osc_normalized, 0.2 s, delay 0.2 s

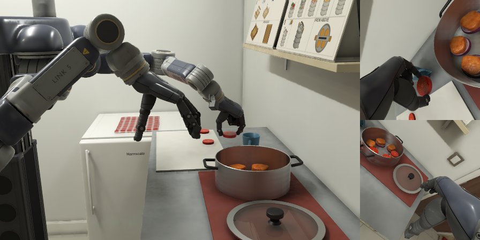R 358 -333 271, 0 0 -100, 99 17 0, 96, tips 15 -12 123, 21 106 124, 4 106 125, -13 107 122, -28 104 102. L 577 126 131, -3 35 -94, -100 -7 0, 28, tips 15 -16 124, 15 -75 125, 6 -44 69, -10 -41 61, -22 -40 55. Base. Camera 358 -1072 490, 4 97 -25, 100 -5 -2

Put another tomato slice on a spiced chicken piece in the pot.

[0.000, -0.002, -0.001, 0.000, 0.000, 0.000, -1.00, 0.000, 0.000, 0.000, 0.000, 0.000, 0.000, 0.000, 0.000, 0.000, 0.000, 0.000, 0.000, 0.000, 0.000, 0.000, 0.026, -0.256, -0.014, 0.002, 0.007, -0.014, 0.72, 0.000, 0.000, 0.000, 0.000, 0.000, 0.000, 0.000, 0.000, 0.000, 0.000, 0.000, 0.000, 0.000, 0.000, 0.000, 0.000, 0.000, 0.000]
